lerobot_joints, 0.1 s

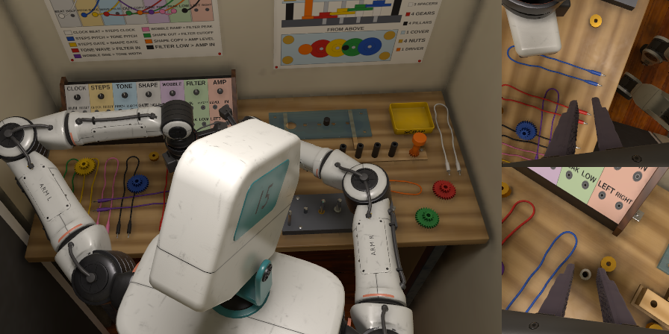R joints 92 -11 -105 61 -93 57 -149, 538 185 40, 29 29 -91, 71 -70 0, 36. L joints 115 56 -102 124 106 -90 22, 359 220 148, 0 0 -100, -70 -71 0, 23. Torso joints 363. Base. Camera -210 -135 1178, 54 20 -82, 30 -95 -3
{"right_j1.pos": 92.5, "right_j2.pos": -11.2, "right_j3.pos": -104.5, "right_j4.pos": 61.1, "right_j5.pos": -92.6, "right_j6.pos": 56.9, "right_j7.pos": -149.4, "right_grip.pos": 28, "left_j1.pos": 115.2, "left_j2.pos": 56.1, "left_j3.pos": -102.4, "left_j4.pos": 124.3, "left_j5.pos": 106.5, "left_j6.pos": -89.5, "left_j7.pos": 21.8, "left_grip.pos": 18, "t1.pos": 362.7, "forward.pos": 0.0, "left.pos": 0.0, "turn_left.pos": 0.0}

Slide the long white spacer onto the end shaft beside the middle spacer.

{"right_j1.pos": 91.4, "right_j2.pos": -11.4, "right_j3.pos": -105.3, "right_j4.pos": 60.7, "right_j5.pos": -93.4, "right_j6.pos": 55.9, "right_j7.pos": -149.2, "right_grip.pos": 28, "left_j1.pos": 115.2, "left_j2.pos": 56.1, "left_j3.pos": -102.4, "left_j4.pos": 124.3, "left_j5.pos": 106.5, "left_j6.pos": -89.5, "left_j7.pos": 21.7, "left_grip.pos": 18, "t1.pos": 362.8, "forward.pos": -0.1, "left.pos": 0.0, "turn_left.pos": 0.0}
